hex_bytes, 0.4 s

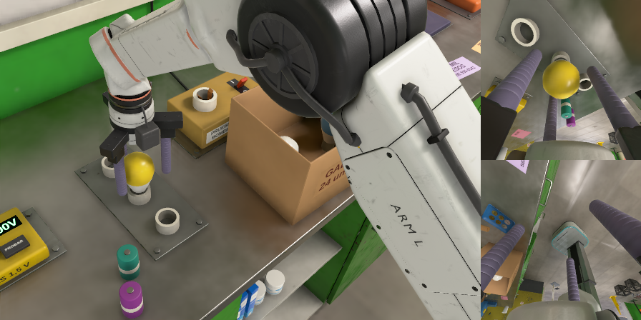R 706 451 874, 0 100 0, 91 0 41, 116. L -121 636 565, 0 100 0, 99 0 16, 84. Camera 1595, 7 72 69, 100 -10 0

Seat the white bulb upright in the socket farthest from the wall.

8008008008008008000008038755997FA80081D45E
